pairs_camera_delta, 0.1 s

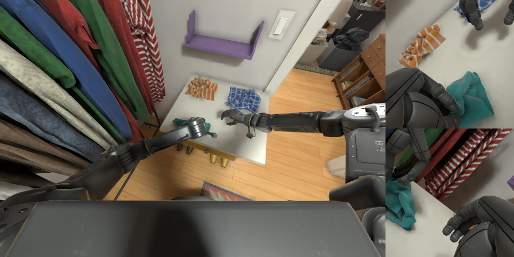R 182 -42 715, -40 24 89, -70 -70 -13, 30, tips 13 18 105, 18 61 105, 3 61 105, -10 61 102, -23 63 92. L 43 7 699, -1 50 87, -18 85 -49, 0, tips 13 -37 103, 17 -47 105, 3 -47 104, -11 -43 102, -23 -45 92. Base. Head 0 57. Camera 1456, 2 -54 -84

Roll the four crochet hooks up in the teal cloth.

R: position x=+0 y=+0 z=+0 grip=+1 thumb thumb_x=+0 thumb_y=-1 thumb_z=+0 index index_x=+0 index_y=+1 index_z=+0 middle middle_x=+0 middle_y=+1 middle_z=+1 ring ring_x=+0 ring_y=+0 ring_z=+0 little little_x=+0 little_y=+0 little_z=+0 | L: position x=-9 y=-1 z=-1 rotation rx=+1.5 ry=+0.6 rz=+0.9 thumb thumb_x=+1 thumb_y=-7 thumb_z=-3 index index_x=+0 index_y=+4 index_z=-2 middle middle_x=+0 middle_y=+1 middle_z=-1 little little_x=+0 little_y=+0 little_z=+0
